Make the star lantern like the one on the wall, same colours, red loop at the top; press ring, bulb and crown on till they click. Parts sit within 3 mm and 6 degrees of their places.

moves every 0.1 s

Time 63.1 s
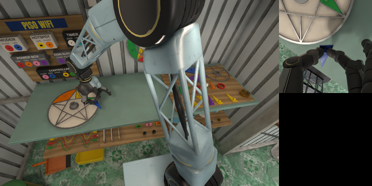C549 R434653372497600504565499576005t500484675i530595676m500512678r470595676e512516313

R445507496500512502500e478519524
R453517496500508502500e477521525
R463526496e478522524
R480528498500501501500e484517518
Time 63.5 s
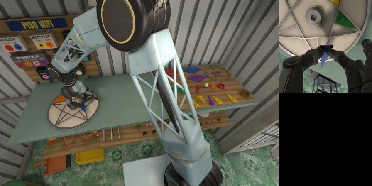C549 R414659370496600505575500567005t500484675i530595676m500512678r470595676e502525324

R494523500e493511514
R501513500e500505509
hold
hold
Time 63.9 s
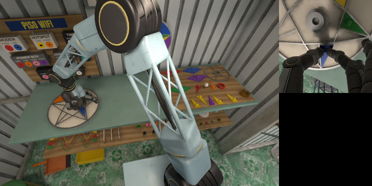C549 R412666370496600505575500566005t500484675i530595676m500512678r470595676e500528328

hold
hold
hold
R501504500
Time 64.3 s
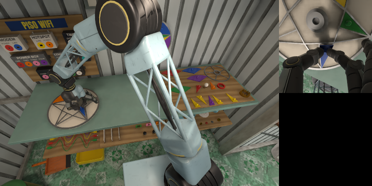C549 R412666370495600505575500566005t500484675i530595676m500512678r470595676e500528328

R501508501500499500500
R500509501
R500507500
R500504499
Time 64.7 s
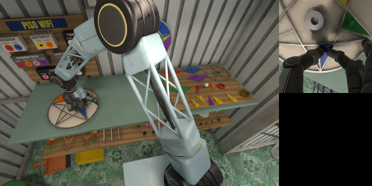C549 R412669371496600505574500567005t500484675i530595676m500512678r470595676e498529329

R500503499
R502502498
R503501497
R502501498499500499500
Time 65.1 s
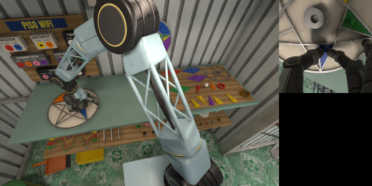C549 R413670370496600505574500567005t500484675i530595676m500512678r470595676e498529329

R500502499498500497500
R499503501497500496500
R498503502497500497500
R499502501498500498500
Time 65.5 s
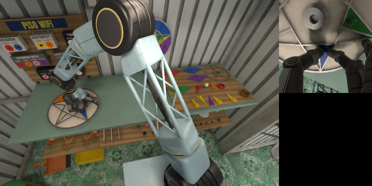C549 R413672370500600501574499567005t500484675i530595676m500512678r470595676e496532331

hold
hold
hold
R500500500t500511496m500482492
R500501500t500504499m500494498
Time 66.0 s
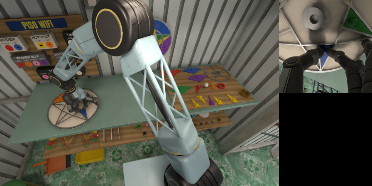C549 R413672370501600501574499567006t500483676i530595676m500512678r470595676e496532332

Rt500499500m500501500
R500500500
Rt500499500
R500499500t500499500m500500499
R500498500t500497500m500502500
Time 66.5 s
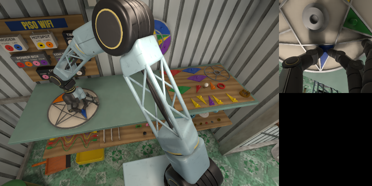C549 R413671370501600501574499567010t500482676i530595676m500515678r470595676e496532331

R500496500t500492500i500510495m500508500r500510495
R500489500t500489500i500517490m500511500r500517490
R502480500t500492500i500517490r500517490
R507469500t500496500i500515489r500515489
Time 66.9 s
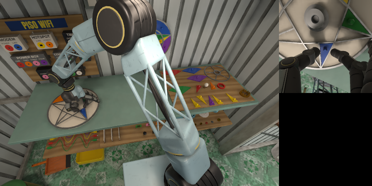C549 R413667370501600501574499567028t500473676i530610669m500524678r470610669e498530330

R514462502i500514490r500514490
R530467503500501500500i500511492r500511492
R545479505500502500500e534479487
R553490505500503500500i500502498r500502498e535481488
